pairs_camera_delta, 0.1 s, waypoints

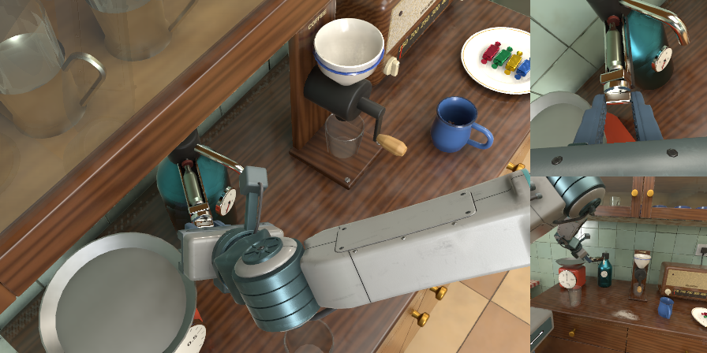R -77 70 745, -40 -13 91, 92 -5 40, 26. Camera 1742, -7 -55 -84

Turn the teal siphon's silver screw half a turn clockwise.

position x=+0 y=-2 z=+1 rotation rx=-7.2 ry=-20.8 rz=+14.8 grip=-26
